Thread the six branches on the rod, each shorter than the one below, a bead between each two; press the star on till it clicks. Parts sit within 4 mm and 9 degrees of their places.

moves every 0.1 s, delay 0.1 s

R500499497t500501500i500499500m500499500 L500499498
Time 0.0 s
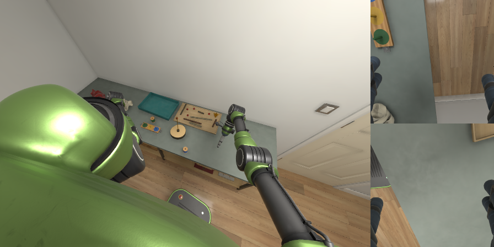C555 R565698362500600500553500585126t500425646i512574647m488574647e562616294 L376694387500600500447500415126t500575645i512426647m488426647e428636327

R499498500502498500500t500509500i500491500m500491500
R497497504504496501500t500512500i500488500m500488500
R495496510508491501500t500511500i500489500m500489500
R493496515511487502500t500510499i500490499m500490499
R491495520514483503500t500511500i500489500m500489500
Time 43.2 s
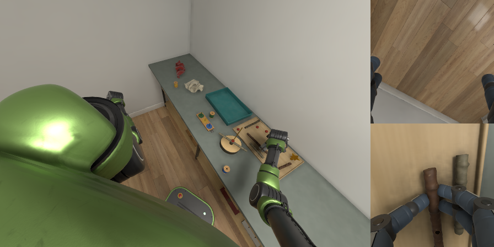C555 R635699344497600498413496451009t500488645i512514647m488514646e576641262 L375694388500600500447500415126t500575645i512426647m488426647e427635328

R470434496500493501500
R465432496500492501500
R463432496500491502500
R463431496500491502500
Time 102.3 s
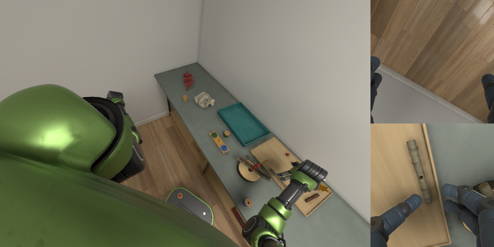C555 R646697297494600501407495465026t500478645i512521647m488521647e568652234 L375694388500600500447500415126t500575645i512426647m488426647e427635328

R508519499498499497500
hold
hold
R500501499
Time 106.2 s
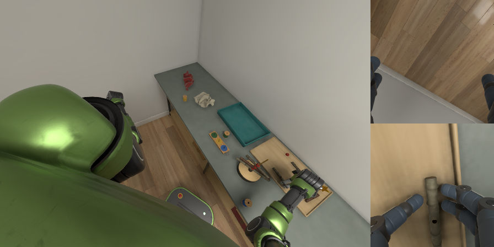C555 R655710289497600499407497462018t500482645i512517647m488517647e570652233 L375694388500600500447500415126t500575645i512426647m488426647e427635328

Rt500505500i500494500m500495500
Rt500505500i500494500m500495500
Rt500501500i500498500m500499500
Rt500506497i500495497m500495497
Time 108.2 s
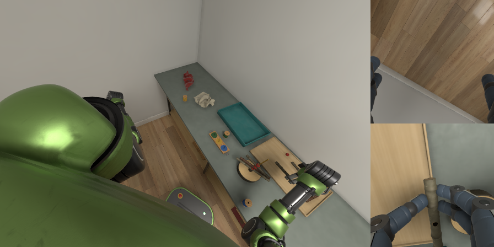C555 R639674292496600499410496456009t500487644i512512647m488513646e566653233 L375694388500600500447500415126t500575645i512426647m488426647e428635328

R460433504500495502500
R458435504500495502500
R451442505499495502500
R444451506499495502500
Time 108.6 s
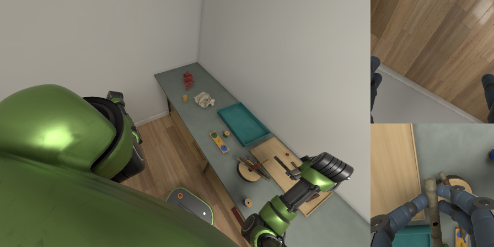C555 R626655293495600498413495451009t500487644i512512647m488513646e567652236 L375694388500600500447500415126t500575645i512426647m488426647e428635328

R441465506499495502500
R443478506500496502500
R454490504
R467496503500498501500
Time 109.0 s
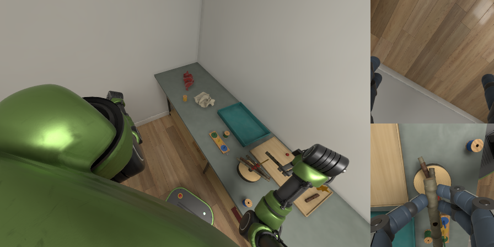C555 R609648295494600498415494448009t500487644i512512647m488513646e564653238 L376694388500600500447500415126t500575645i512426647m488426647e428635328

R482499501
hold
R497500499500500501500
hold
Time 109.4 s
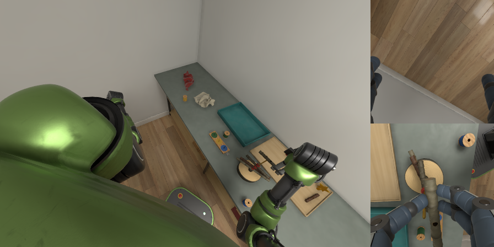C555 R606648296494600497415493447009t500487644i512512647m488513646e562653237 L376694388500600500447500415126t500575645i512426647m488426647e428635328

hold
hold
R504501504
R507502510
R508503512
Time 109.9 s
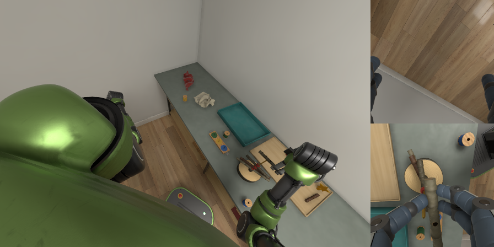C555 R607648297494600497415493447009t500487644i512512647m488513646e563653238 L376694388500600500447500415126t500575645i512426647m488426647e428635328

R508504511
R505505507
R503507503
R501508500
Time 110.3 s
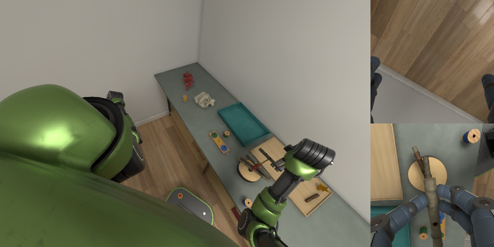C555 R608650300494600497415493447009t500487644i512512647m488513646e563652239 L375694388500600500447500415126t500575645i512426647m488426647e428635328

R500511499
R500517498
R500523499
R501532499
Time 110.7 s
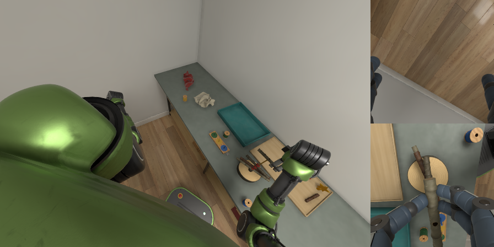C555 R608655300494600497415493447009t500487644i512512647m488513646e562653237 L376694388500600500447500415126t500575645i512426647m488426647e428635328

R501540499
R500545498
R500545498
R500538498
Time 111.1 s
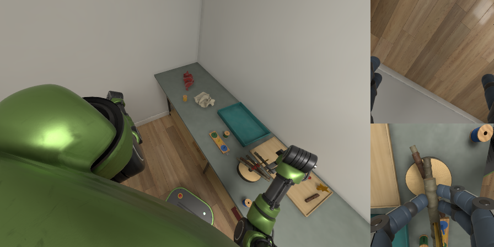C555 R608667300493600497415493447009t500487644i512512647m488513646e557654230 L376694388500600500447500415126t500575645i512426647m488426647e428635328

R500530498t500510496i500490496m500491496
R500520499t500503499i500496499m500497499
R500512499t500499500i500501500m500501500
R500506499t500498500i500502500m500502500
